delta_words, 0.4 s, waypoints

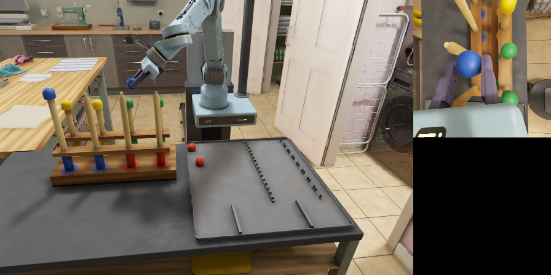R -228 282 861, -72 67 -19, -25 0 97, 32. Base. Camera 1478, 1 49 87, 100 -1 0

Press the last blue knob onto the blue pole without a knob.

R left 77 up 25 near 40 tipaway 0 close 32 B500500500
